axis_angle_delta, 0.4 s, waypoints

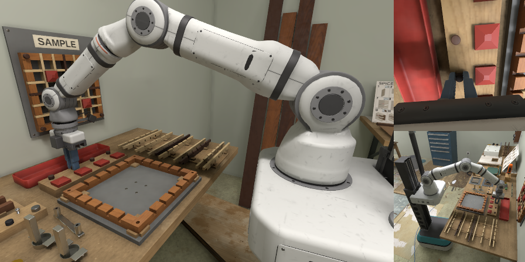R 754 38 34, 0 0 -100, -99 13 0, 14. Base. Camera 163 481 361, 31 -90 -31, -94 -33 1

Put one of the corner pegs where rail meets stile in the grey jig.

position: -0.6 0.7 3.8; gripper: 0.0
base: 0.0 0.0 0.0
